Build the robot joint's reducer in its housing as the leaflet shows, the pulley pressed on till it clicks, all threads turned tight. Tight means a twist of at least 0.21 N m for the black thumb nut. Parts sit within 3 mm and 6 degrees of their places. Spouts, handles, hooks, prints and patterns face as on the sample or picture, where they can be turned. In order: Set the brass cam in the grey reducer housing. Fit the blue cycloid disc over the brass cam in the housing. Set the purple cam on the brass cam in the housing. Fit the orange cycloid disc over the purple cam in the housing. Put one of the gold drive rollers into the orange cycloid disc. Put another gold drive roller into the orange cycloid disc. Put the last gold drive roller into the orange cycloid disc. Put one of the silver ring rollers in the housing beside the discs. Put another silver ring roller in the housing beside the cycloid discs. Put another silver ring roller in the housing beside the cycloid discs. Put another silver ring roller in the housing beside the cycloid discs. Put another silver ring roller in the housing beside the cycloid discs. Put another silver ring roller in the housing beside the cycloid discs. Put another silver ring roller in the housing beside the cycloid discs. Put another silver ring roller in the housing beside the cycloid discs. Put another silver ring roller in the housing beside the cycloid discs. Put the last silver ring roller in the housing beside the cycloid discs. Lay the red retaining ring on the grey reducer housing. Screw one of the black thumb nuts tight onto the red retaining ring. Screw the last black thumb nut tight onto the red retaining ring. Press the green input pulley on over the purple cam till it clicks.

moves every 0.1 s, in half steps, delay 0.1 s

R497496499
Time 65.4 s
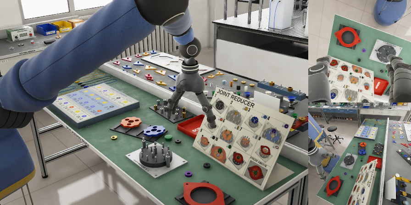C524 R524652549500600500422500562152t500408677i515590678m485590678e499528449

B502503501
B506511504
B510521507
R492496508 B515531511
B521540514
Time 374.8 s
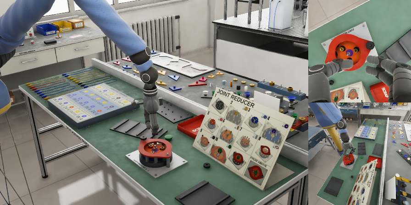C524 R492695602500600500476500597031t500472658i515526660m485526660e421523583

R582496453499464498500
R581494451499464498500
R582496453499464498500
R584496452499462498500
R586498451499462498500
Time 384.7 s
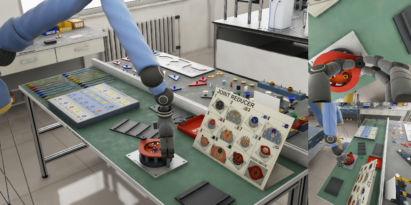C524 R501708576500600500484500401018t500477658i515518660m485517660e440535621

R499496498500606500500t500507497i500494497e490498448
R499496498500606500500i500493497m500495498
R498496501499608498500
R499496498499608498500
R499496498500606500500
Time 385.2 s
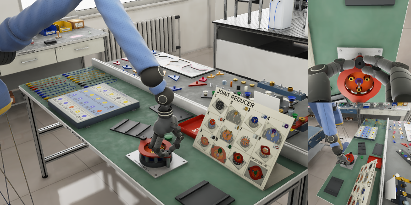C524 R501708576501600500408501461018t500477658i515518660m485516660e435531606

R497496499500608500500
R497496499500608500500
R497496497500606500500e492518447
R497496497500606500500
R497496497500606500500
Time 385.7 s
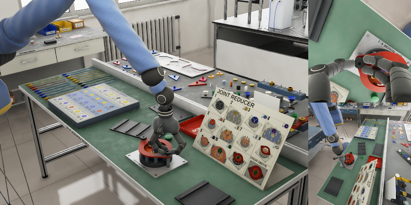C524 R502708576500600500419500558018t500477658i515518660m485517661e430531591

R497496497500608500500
R497496497500608500500
R497496497500608500500e493530449
R495496498499608498500
R494496496499608498500
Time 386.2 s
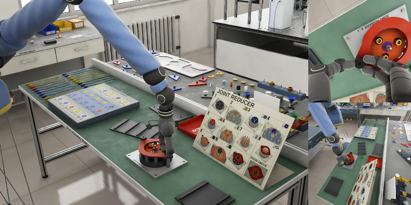C524 R502708576500600499507501600018t500477658i515518660m485517661e425535575

R495496498502608499500
R495498498502606499500
R495498498500606500500e494540457
R495498498500600500500t500504498i500494497m500495497
R496498500500562500500t500501499i500498499m500498499
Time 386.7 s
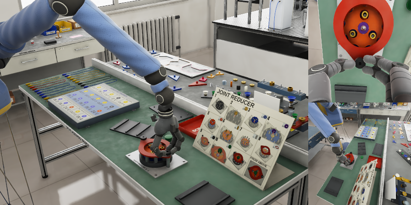C524 R502708576500600500584501555018t500478658i515519660m485517661e421541563

R496498500500520500500t500499500i500501500m500501500
Rt500498500i500502500m500502500
Rt500496500i500502500m500503500
Rt500495500i500503500m500504500
Rt500497500i500505499m500507499
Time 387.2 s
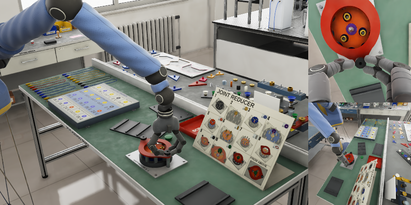C524 R501708576499600500596501529024t500474658i515522661m485521661e420544560

Rt500500501m500507499
Rm500503499
Ri500501500
Ri500499500m500499500
hold
Rm500499500
hold
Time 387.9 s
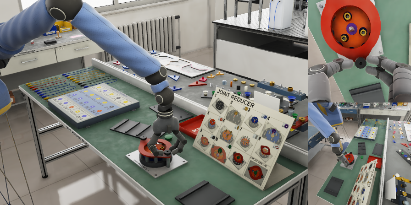C524 R501708576499600500595501530030t500473659i515525660m485526660e420544560

hold
R501496502500456500500
R501496502500412500500
R499496503500396500500
R499496503500396500500e527482556
R498496501500394500500
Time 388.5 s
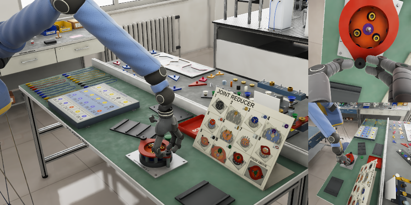C524 R502708576499600500560501580029t500473659i515525660m485526660e422539567

R498496501500396500500
R498496501500396500500
R500496500500394500500
R498498501500396500500
R498498501500396500500
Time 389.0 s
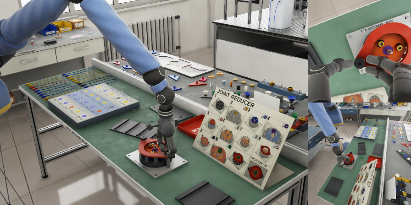C524 R502708576499600499456500590029t500473659i515525660m485526660e428532585

R498496501500394500500
R498496501500394500500
R498498501502394499500e528510558
R497498499502394499500
R496496500500396500500
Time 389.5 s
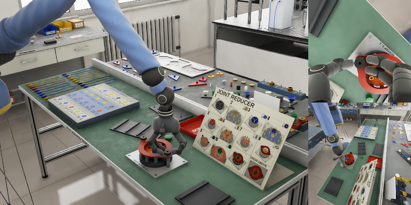C524 R502708576500600500401500511029t500473659i515525660m485526660e434531601

R496496500500394500500
R497498499500396500500
R497498499500396500500
R497496499500394500500
R497496497500396500500
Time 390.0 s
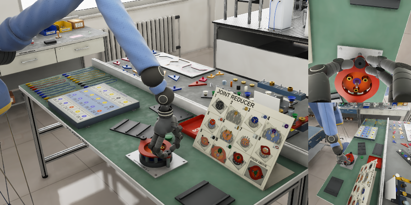C524 R501708576500600500437499422029t500473659i515525660m485526660e439533616

R497496497502396499500
R497496497502396499500
R497496497500396500500
R497496497500396500500
R497496497500394500500e524544544
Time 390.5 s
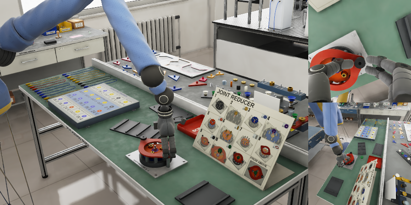C524 R501708576500600500531500405029t500473659i515525660m485526660e443539630

R497496497500396500500t500504500i500496500m500496500
R497496499500394500500t500505500i500495500m500495500
R497498499500404500500i500495500m500495500
R497498497500446500500t500498500i500495500m500495500
R497496497500496500500i500500501m500495500
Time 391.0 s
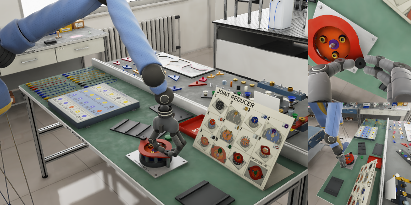C524 R501708576500600500592500460022t500476659i515521660m485520660e447546642

R497498497502548499500i500501500m500495500
R496498500502588499500t500502499i500498499m500499499
R496498502502604499500t500505498i500496498m500498498
R498496501500606500500t500507496i500493497m500496497e492486447
R498496501500608500500t500507496m500495497
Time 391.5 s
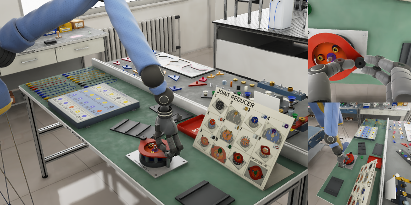C524 R501708576500600501540501408020t500477658i515520660m485518660e444539631

R498496501500610500500t500507497i500493497m500494497
R500496500500612500500
R500496500499610498500
R500496500499608498500e489496446
R500496500500608500500
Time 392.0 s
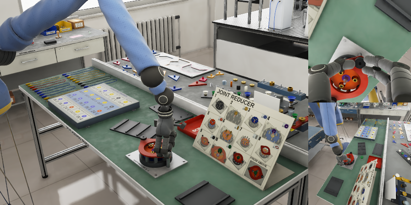C524 R501708576500600500441500419018t500477658i515519660m485517660e439533616

R499496498500608500500
R499496498500610500500
R497496499500608500500
R497496499500608500500e491510445
R497496499500610500500
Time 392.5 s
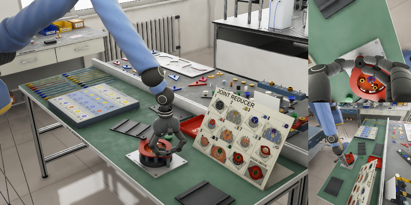C524 R502708576500600500400500509018t500477658i515519660m485517660e433531600

R497496499500608500500
R497496499500608500500
R497496499500608500500
R496496500500608500500
R496496500502610499500e490526448
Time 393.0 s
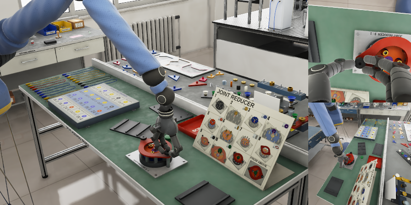C524 R502708576500600500448500585018t500477658i515519660m485517660e429532587

R496496500501608497500
R496494500500610500500
R496496500500610500500
R496496500500608500500
R496496502502610499500
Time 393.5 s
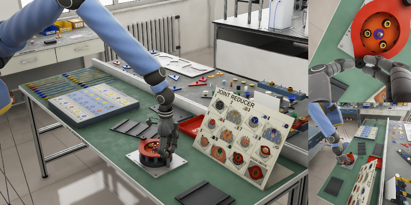C524 R502708576500600500555501583018t500477658i515519660m485517660e423538569

R496496502502610499500
R496496502500606500500
R496496502500600500500t500505498i500494498m500495498
R498496501499566498500t500502499i500497499m500498499
R498496501499528498500t500499500i500501500m500501500
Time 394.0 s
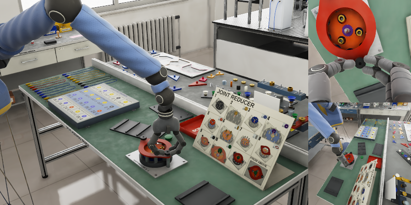C524 R502708576500600500600500508019t500477658i515519660m485517660e419546557

Rt500498500i500502500m500502500
Rt500497500i500503500m500503500
Rt500496500i500504500m500504500
Rm500504500
Rt500499500m500505500
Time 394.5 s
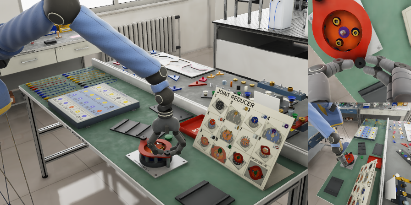C524 R502708576500600500600500506027t500473658i515524660m485521660e418546556

hold
hold
hold
hold
R499498503500456500500e520494531
R499498503500412500500
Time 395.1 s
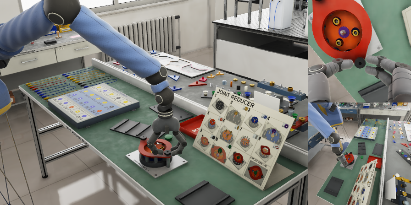C524 R502708576500600500599500511030t500473658i515525661m485525660e418546556

R497496503498398501500
R499496503498396501500t500501501
R498496501500396500500
R500496500500394500500
R500496500500394500500
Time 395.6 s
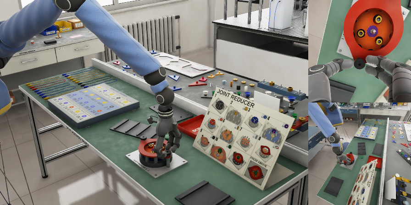C524 R502708576500600499537501593029t500473659i515525661m485525660e424537572

R498498501500392500500
R497498499500390500500
R498496501500390500500
R498496501500390500500
R498496501500390500500e529502561
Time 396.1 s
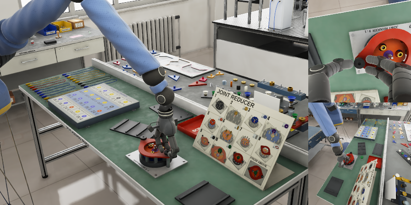C524 R502708577500600500440500580029t500473659i515525661m485525660e429532587

R498498501500390500500
R498498501500390500500
R497498499500390500500
R497496499500392500500
R496496500500392500500
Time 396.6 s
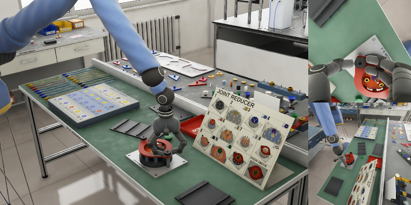C524 R502708577500600499401500488029t500473659i515525661m485525660e435531604

R496496500500390500500
R497496497502390499500
R497498497502390499500
R497498497500392500500e528534553
R497496499500392500500
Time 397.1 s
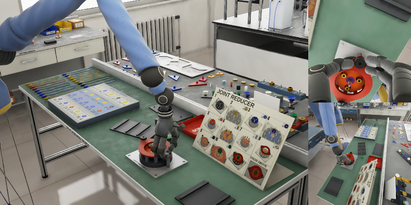C524 R501708576500600500461500408029t500473659i515525661m485525660e440534620

R497496499500394500500
R497496497500396500500
R496496495500394500500
R496496495500394500500
R497496497500396500500t500505500i500494500m500495500
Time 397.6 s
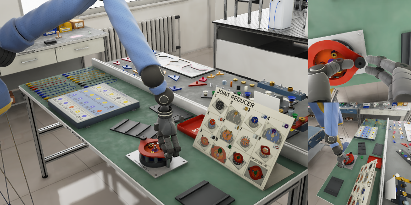C524 R501708576500600500557500418029t500473659i515525661m485525660e445541634

R497496499500398500500
R497496499500420500500i500494500m500495500
Rt500498499i500500499m500495499
R497498497503516501500i500500499m500495500
R497498497502566499500t500500499i500498499m500500499e499496463
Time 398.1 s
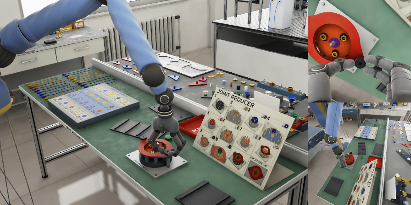C524 R501708576500600500589500454022t500475659i515521660m485519660e446545640

R497498499500596500500t500504499i500496499m500499499
R496496502500606500500t500506498i500494498m500497498
R498496501500604500500t500508497i500493497m500495498
R498498501500606500500
R500498500499608498500t500507497i500492497m500495498
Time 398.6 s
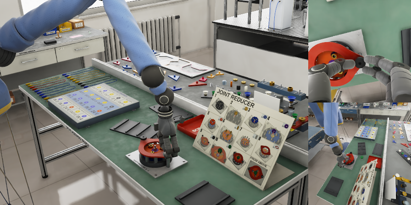C524 R501708576499600500514501401019t500477658i515520660m485517659e443538627

R500498500499608498500
R500498500501610497500e490496443
R500498500502610499500
R500498500500608500500
R500498500500610500500
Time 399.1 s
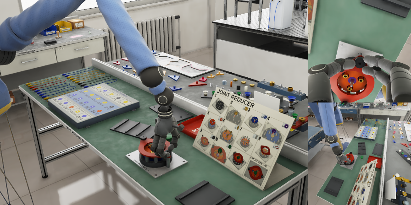C524 R501708577500600500422500437018t500477658i515519660m485517659e437532613

R500498500500610500500
R499498498500610500500
R499498498499610498500
R497498499499608498500
R497498499500608500500e492518447
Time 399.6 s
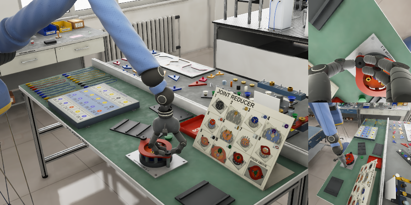C524 R502708577501600500406501535018t500477658i515519660m485517659e432531596

R497498499500608500500
R496498500500610500500
R496498500502610499500
R496498500502608499500
R496496500500608500500
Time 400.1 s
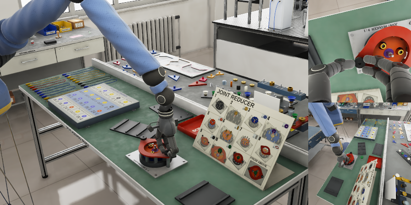C524 R502708576500600500482500598018t500477658i515519660m485517659e427534580

R494498501500610500500e495534454
R495498502500608500500
R495498502500608500500
R495498502502608499500
R495498502502608499500
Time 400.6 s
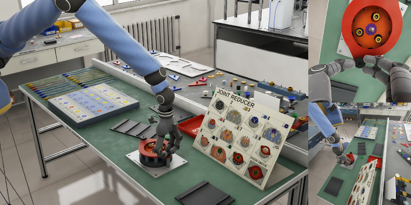C524 R502708576500600500575500566018t500477658i515519660m485517659e422540565

R495498502500608500500
R495498504500596500500t500505498i500495498m500497499
R495498504500554500500t500501499i500498499m500499499
Rt500499500i500501500m500501500
Rt500497500i500502500m500502500
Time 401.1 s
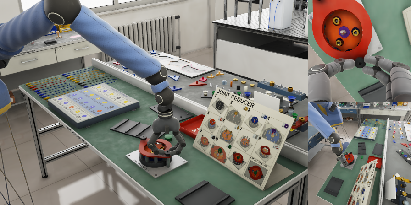C524 R501708576500600500600500506020t500477658i515520661m485518660e419546557

Rt500496500i500503500m500503500
Rt500495500i500503500m500504500
R499498503t500498500i500503500m500504500
hold
Ri500502500m500503500
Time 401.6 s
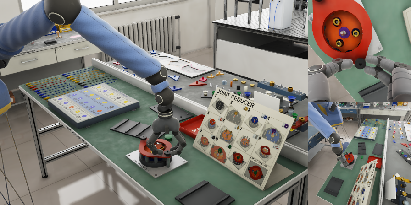C524 R501708577500600500600501506029t500472658i515524661m485523660e419546557

Rt500501500i500501499
Rm500501500
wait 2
R500496500500456500500
R500496500500412500500
R500496500500396500500e527478556
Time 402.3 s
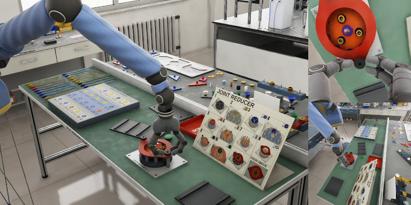C524 R502708576500600500596500529029t500473658i515525660m485525660e419545558

R498496501500396500500
R498496501500396500500
R498496501500396500500
R500498500500394500500
R500498500500392500500
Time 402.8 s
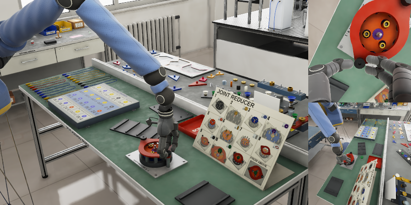C524 R502708576499600500518500598029t500473658i515525660m485525660e425536575

R498498501500390500500
R498496501499390498500
R497496499499390498500
R498496501500392500500
R498498501500392500500
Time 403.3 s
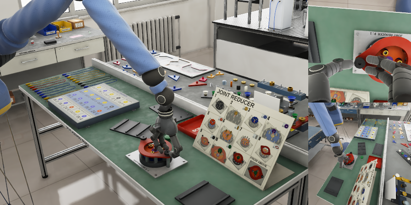C524 R502708576500600499432501573029t500473658i515525660m485525660e429532587

R498498501500390500500e529510561
R496498500500390500500
R496496500500390500500
R497496499500392500500
R497496499500392500500
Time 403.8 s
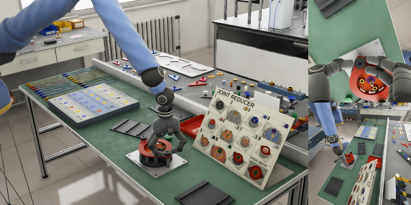C524 R502708577500600500405500468029t500473658i515525660m485525660e436532608

R497498497500390500500
R497498497500390500500
R496496500500392500500
R496496500500392500500
R497496497500392500500
